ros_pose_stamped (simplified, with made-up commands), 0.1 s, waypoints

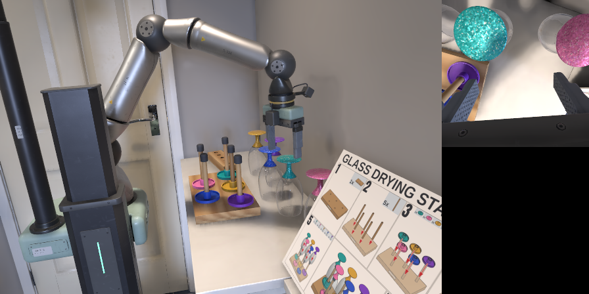R -135 -510 226, 2 -3 -100, -93 -36 0, 92. Base. Camera -923 -211 489, 95 -15 -28, -18 -98 -8
pose: {position: {x: -0.1354, y: -0.5100, z: 0.2255}, orientation: {x: 0.823, y: -0.567, z: 0.017, w: 0.009}}
gripper: {position: 0.0918}
base: {forward: 0.0000, left: 0.0000, turn_left: 0.000}

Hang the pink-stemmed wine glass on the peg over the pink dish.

pose: {position: {x: -0.1899, y: -0.5623, z: 0.2165}, orientation: {x: 0.765, y: -0.639, z: 0.060, w: 0.052}}
base: {forward: -0.0007, left: 0.0000, turn_left: 0.000}
